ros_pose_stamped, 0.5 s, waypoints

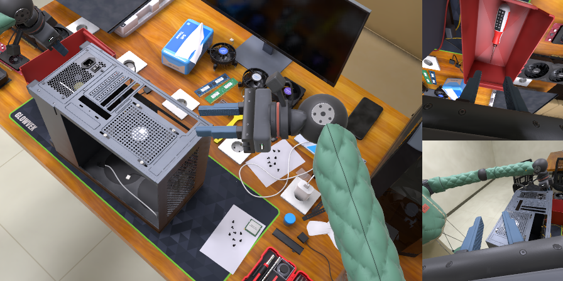R 560 -516 469, 17 96 -24, 99 -17 0, 35. L 997 -162 202, 26 -27 -93, 73 69 0, 40. Camera 109 -434 1139, 52 -12 -85, -8 -99 9
right_pose: {position: {x: 0.5602, y: -0.5162, z: 0.4693}, orientation: {x: -0.603, y: -0.507, z: -0.471, w: 0.397}}
right_gripper: {position: 0.0349}
left_pose: {position: {x: 0.9967, y: -0.1622, z: 0.2021}, orientation: {x: 0.388, y: 0.902, z: -0.073, w: 0.175}}
left_gripper: {position: 0.0404}

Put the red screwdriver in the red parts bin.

finished: true
